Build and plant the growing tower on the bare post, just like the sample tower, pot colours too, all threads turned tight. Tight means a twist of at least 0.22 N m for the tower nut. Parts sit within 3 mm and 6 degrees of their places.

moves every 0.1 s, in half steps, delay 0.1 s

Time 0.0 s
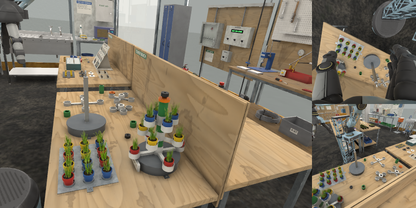C522 R373541441500600500428500569152t500408676i530590678m500590678r470590678e341471553

hold
Ri500503499r500503499
Ri500513494r500513494
Ri500520490r500520490
Ri500528482r500528482
Ri500522485r500522485
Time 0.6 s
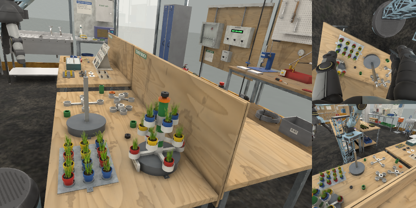C522 R373541441500600500428500569152t500408676i530609669m500590678r470609669e341471553

Ri500515489r500515489
Ri500508494r500508494
hold
hold
R501506515t500504500m500497500
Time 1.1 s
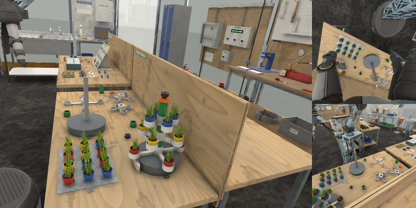C522 R373541441500600500428500569152t500407676i530624657m500590678r470624657e341471553

R504516538t500507500m500493500
R507530571t500510500m500490500
R510540596t500511500m500489500
R510548614502496499500t500510499m500490499
